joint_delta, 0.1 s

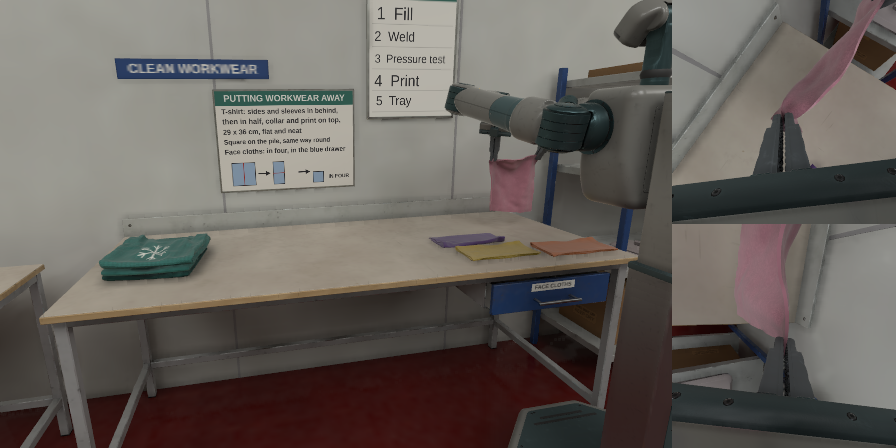R joints 96 42 -88 95 66 -75 -34, 789 -250 1114, 57 0 -82, 82 0 57, 3. L joints 103 12 -98 71 91 -67 15, 789 -30 1116, 36 -21 -91, -69 -71 -11, 4. Torso joints 743. Base. Camera -856 1016 1285, 95 -19 -24, -20 -98 -2

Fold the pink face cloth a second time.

R500500500500500500500501 L500500500500499500501501 B500500500
